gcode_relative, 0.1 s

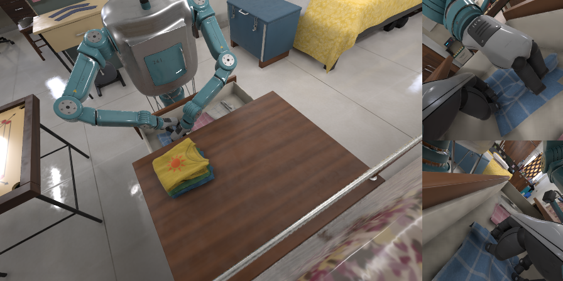R 361 -123 608, -1 3 -100, -1 100 3, 0, tips 16 44 122, 22 58 124, 4 60 124. L 454 -124 607, 0 3 -100, 0 100 3, 0, tips 17 -45 121, 22 -58 125, 4 -58 124. Base. Camera 1088 -205 1430, -55 21 -81, 51 85 -12

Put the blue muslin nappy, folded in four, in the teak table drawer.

T1 G91 G1 X0.0 Y0.4 Z-0.5
